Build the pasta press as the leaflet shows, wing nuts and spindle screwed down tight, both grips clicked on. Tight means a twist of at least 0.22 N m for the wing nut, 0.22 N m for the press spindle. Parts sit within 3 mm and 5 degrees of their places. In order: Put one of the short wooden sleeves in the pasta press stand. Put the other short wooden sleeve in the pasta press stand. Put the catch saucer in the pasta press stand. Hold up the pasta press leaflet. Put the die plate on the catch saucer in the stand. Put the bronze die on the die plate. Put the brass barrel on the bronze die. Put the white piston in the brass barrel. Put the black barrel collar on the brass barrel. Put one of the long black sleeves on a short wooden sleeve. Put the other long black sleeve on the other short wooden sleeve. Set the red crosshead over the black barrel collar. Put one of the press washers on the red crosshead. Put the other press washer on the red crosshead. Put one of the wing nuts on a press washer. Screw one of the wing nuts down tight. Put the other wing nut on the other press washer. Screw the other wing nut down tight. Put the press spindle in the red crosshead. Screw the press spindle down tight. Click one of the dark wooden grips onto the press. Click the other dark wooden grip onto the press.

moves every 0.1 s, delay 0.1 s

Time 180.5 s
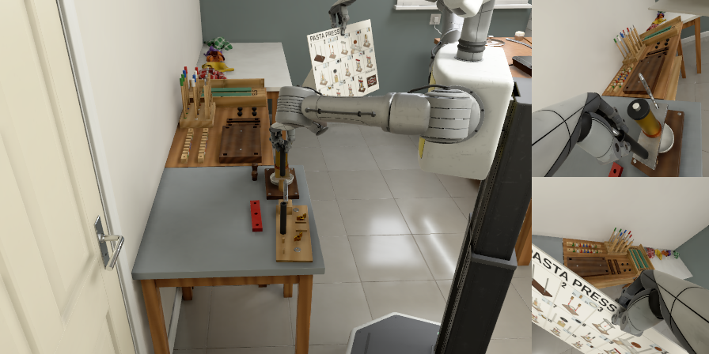C530 R581609722517597484431523568000t517544634i526555635m507556635r489546560e673568682 L522698640501600504579501439014t516465634i526436636m507435635r489454560e528615539

Rt499547470
Rt499547470 Lt500500499i500499500m500499500
Rt499547470 Lt500501500i500499500m500499500
Rt499547470 Lt499504500i500495500m500495500
Rt499547470 Lt499508500i499490499m500491500r500502505
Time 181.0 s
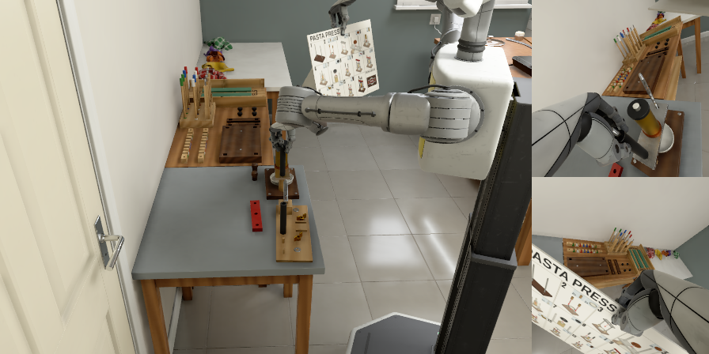C530 R581609722517597484431523568000t517544634i526555635m507556635r489546560e673568682 L522698640501600504579501439018t516467634i526433636m507433635r489454560e528615539

Rt499547470 Lr500501506
Rt499547470 Lt499504500r500501507
Rt499547470 Li500499500r500501506
Rt499547470 Lr500501505
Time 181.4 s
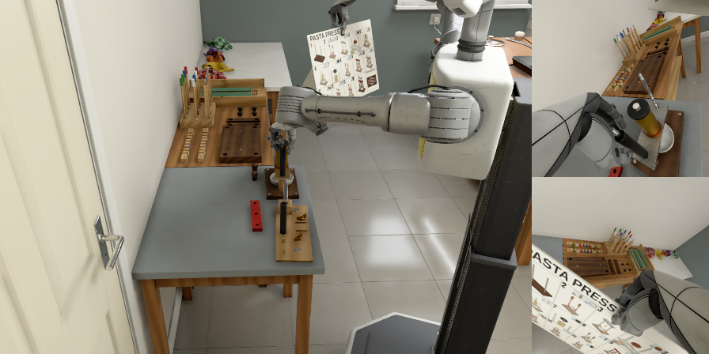C530 R581609722516597484431523568000t517544634i526555635m507556635r489546560e673568682 L522698640501600504579501439034t514474634i525424635m507424635r489455567e528615539

Rt499547470 L501495498
Rt499547470 L501487498
Rt499547470 L499477496
Rt499547470 L497466493e494475496
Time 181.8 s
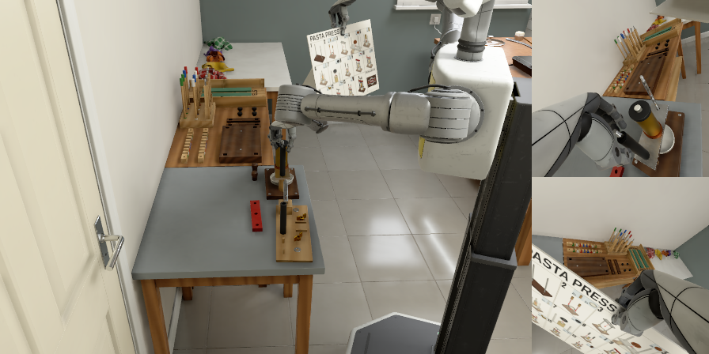C530 R581609722517597484431523568000t517544634i526555635m507556635r489546560e673568682 L522694640501600504579501439034t514474634i525425635m507424635r489456571e528614538

Rt499547470 L495457488e490468489
Rt499547470e498508504 L493450483e489464485
Rt499547470e498508504 L492449478e488464480
Rt499547470 L490447475e489463478
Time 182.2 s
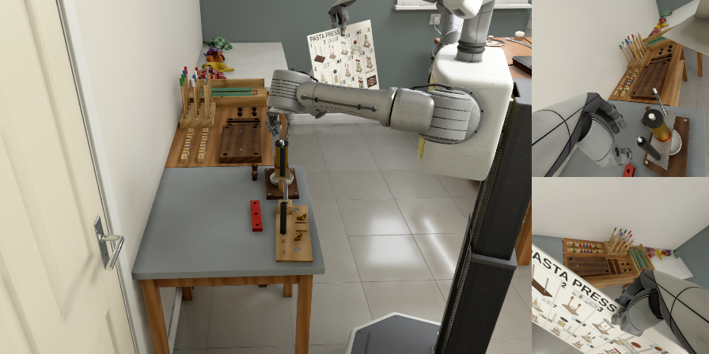C530 R581609722516597484431523568000t517544634i526555635m507556635r489546560e673569682 L519677635501600504579502439034t514474634i525425635m507424635r489456571e523602533

Rt499547470 L491454468e488466470
Rt499547470 L490461460e488470465
Rt499547470 L490472452e487477457
Rt499547470 L490482446499502500500e487485451
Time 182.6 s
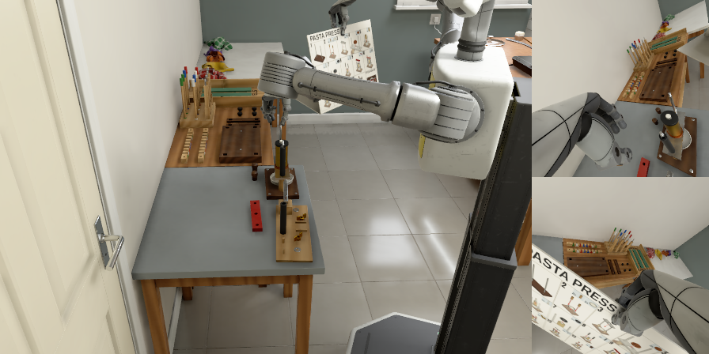C530 R581609722516597484430523568000t517544634i526555635m507556635r489546560e673568682 L515659621501600504579502439034t514474634i525425635m507424635r489456571e518587520

Rt499547470 L491491443499504500500e489491449
Rt499547470 L492498442499506499500e491495445
Rt499547470 L493500442499508499500e494497442
Rt499547470 L493500442499509499500e498496441
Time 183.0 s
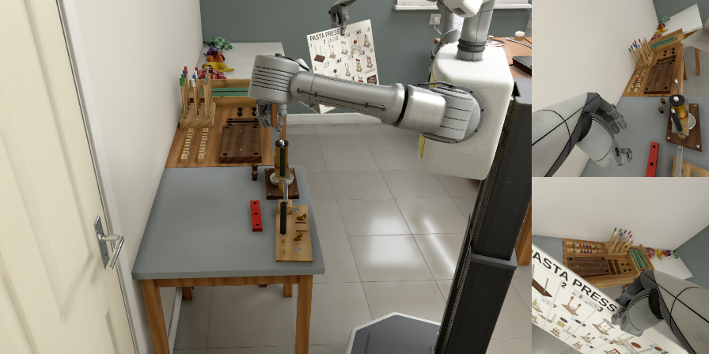C530 R581609722516597484430523568000t517544634i526555635m507556635r489546560e673568682 L512656599501600504575502434034t514474634i525425635m507424635r489456571e513582497

Rt499547470 L492500441499509500500e502496440
Rt499547470 L492500441499510500500e507494442
Rt499547470 L492500442499510500500
Rt499547470 L493501441498510500500
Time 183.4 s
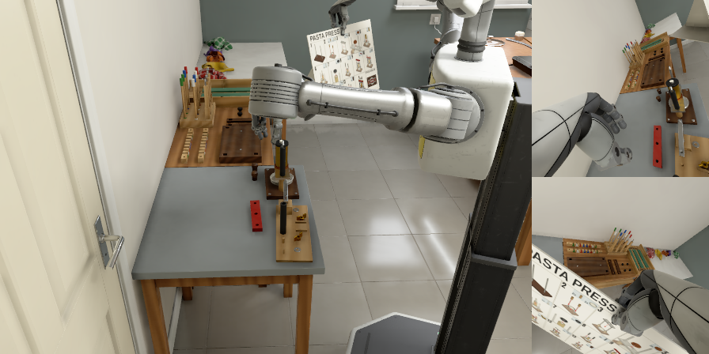C530 R581609722516597484431523568000t517544634i526555635m507556635r489546560e673568682 L508656576501600503566502424034t514474634i525425635m507424635r489456571e514580472

Rt499547470 L493500441499510500500
R502499498t499547470 L492500442499511500500
Rt499547470 L492500442499510500500e526485450
Rt499547470 L492500443499510500500
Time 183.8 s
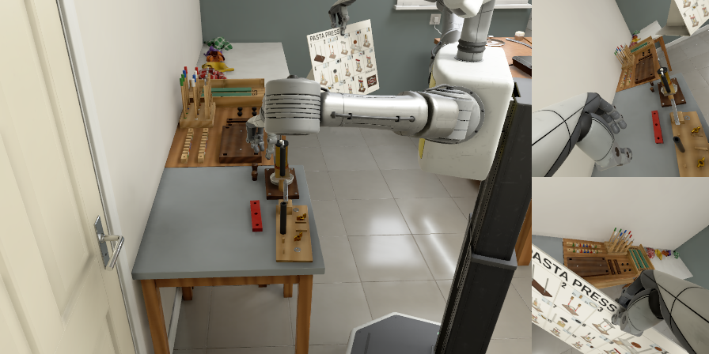C530 R581609722516597484431523568000t517544634i526555635m507556635r489546560e673568682 L505656552500600502553501416034t514474634i525425635m507424635r489456571e521578447

Rt499547470 L493499443499510499500
Rt499547470 L493499442499509499500
Rt499547470 L493499442499509500500
Rt499547470 L492500442499508500500
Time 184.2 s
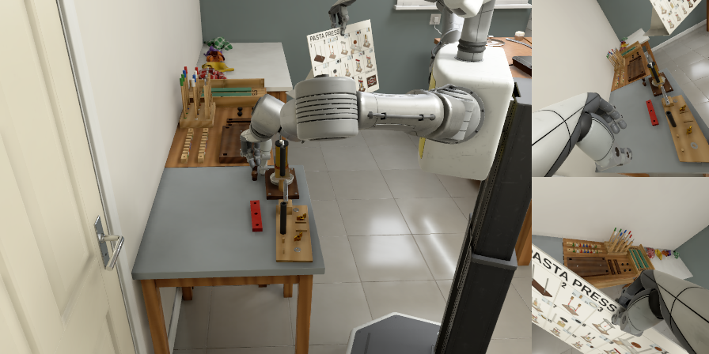C530 R581609722516597484431523568000t517544634i526555635m507556635r489546560e673568682 L502656529501600501542501409034t514474634i525425635m507424635r489456571e535572429

Rt499547470 L492500443499507500500e530486475
Rt499547470 L492500443499504500500e529491477
Rt499547470 L493499443e529497477
Rt499547470 L493499442
